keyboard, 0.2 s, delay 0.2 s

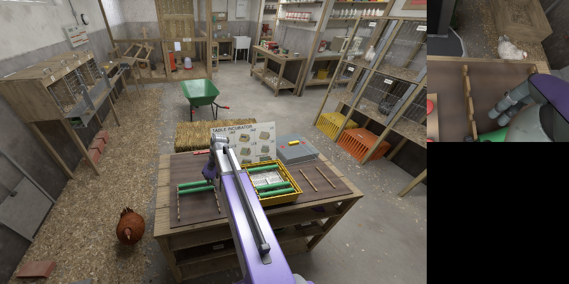R 9 723 585, 15 96 22, -53 27 -80, 28, tips 15 26 122, 24 69 123, 7 69 123, -8 31 78, -18 32 70. Base. Camera 1696, 0 62 79, 100 0 0

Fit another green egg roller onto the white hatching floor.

> a19 f4 q9
